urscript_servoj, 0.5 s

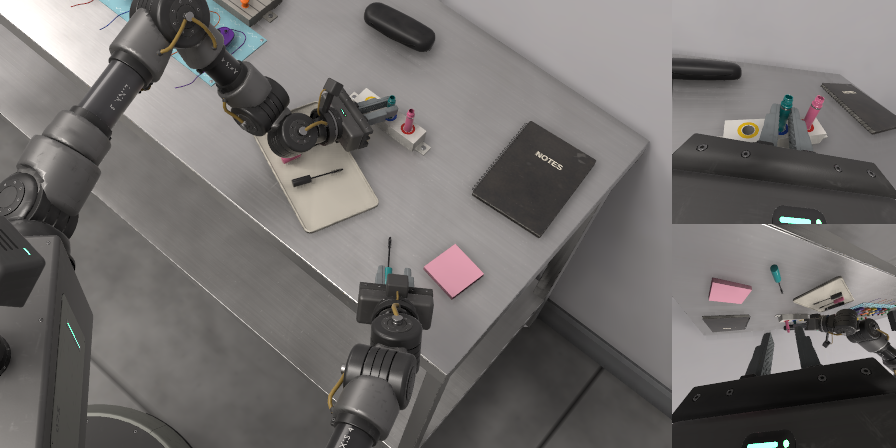R joints 100 2 -98 72 -29 16 -87, 614 190 992, 13 81 -57, -99 16 -1, 30. L joints -63 123 14 101 21 -58 -59, 649 582 909, 88 43 -20, 44 -90 0, 14. Torso joints 619. Camera 408 -462 2326, 8 49 -87, 100 -7 5
servoj([1.7427, 0.0313, -1.7167, 1.2547, -0.5022, 0.2730, -1.5124]) # right
rq_move(184) # right
servoj([-1.0940, 2.1435, 0.2490, 1.7697, 0.3729, -1.0106, -1.0369]) # left
rq_move(223) # left
set_torso([0.619])

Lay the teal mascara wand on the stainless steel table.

servoj([1.7431, 0.0319, -1.7163, 1.2561, -0.5024, 0.2725, -1.5119]) # right
servoj([-1.0932, 2.1394, 0.2476, 1.7763, 0.3738, -1.0100, -1.0352]) # left
rq_move(191) # left
